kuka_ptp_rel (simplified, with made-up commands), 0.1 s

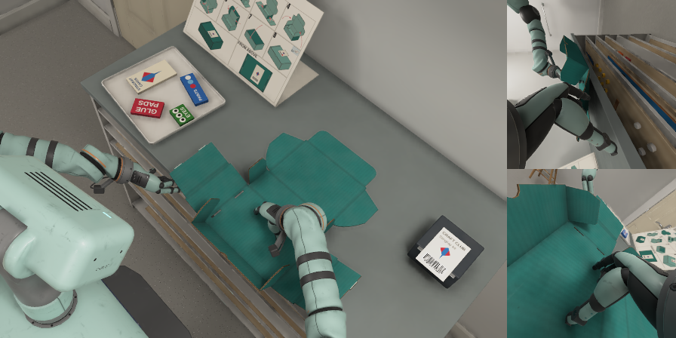R joints 57 28 -55 79 94 -65 -15, 494 7 11, 0 1 -100, 15 99 1, 61, tips 13 -12 102, 13 87 104, 5 37 63. L joints -2 72 -29 126 33 -18 -26, 391 268 30, 72 8 -69, -18 98 -7, 61, tips 13 10 103, 14 -89 104, 6 -37 62. Torso joints 250. Base. Camera 77 -314 1110, 39 36 -85, 72 -69 4

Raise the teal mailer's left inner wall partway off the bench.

R: GRIP(46.4)
L: PTP_REL {A1 0.75, A2 0.22, A3 0.70, A4 1.97, A5 0.98, A6 -2.31, A7 1.51}
